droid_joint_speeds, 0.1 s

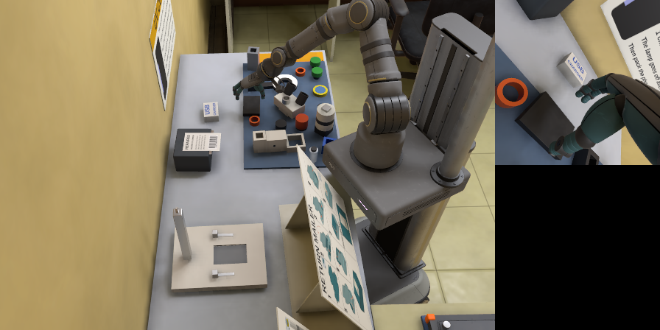R joints 110 45 40 108 -8 4 -56, 236 -452 67, -8 -19 -98, 89 -46 1, 73, tips 13 -4 104, 18 82 105, 3 82 105. Torso joints 573. Base. Camera 792 702 1225, -27 -59 -76, -89 45 -3

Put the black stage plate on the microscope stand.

[-0.07, 0.04, -0.08, -0.02, -0.02, -0.03, 0.00, 0.09, 0.000, 0.000, 0.000, 0.000, 0.000, 0.000, 0.000, 0.000, 0.000, 0.000, 0.000, 0.000, 0.00]
